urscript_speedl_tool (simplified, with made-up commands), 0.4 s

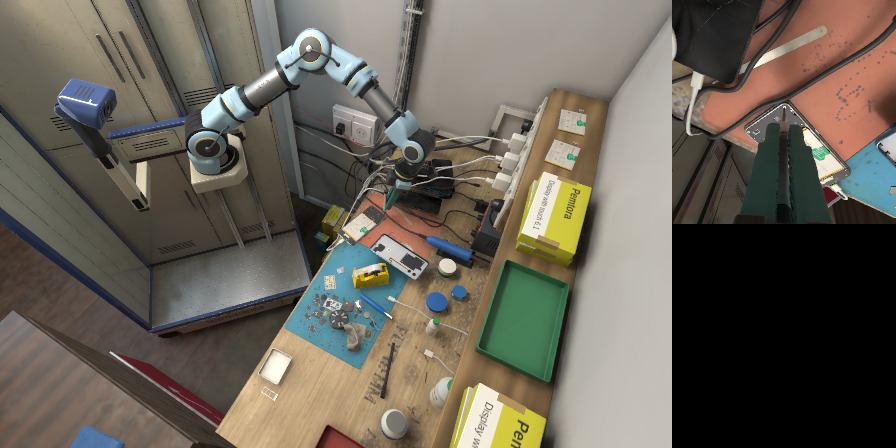R 139 896 705, -23 97 0, -1 0 -100, 7. Camera 970, -2 82 58, 100 3 0

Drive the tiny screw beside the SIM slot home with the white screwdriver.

speedl(in_tool([-0.002, 0.008, 0.001, 0.31, -0.01, 1.29]), a=5)
rq_move(255)
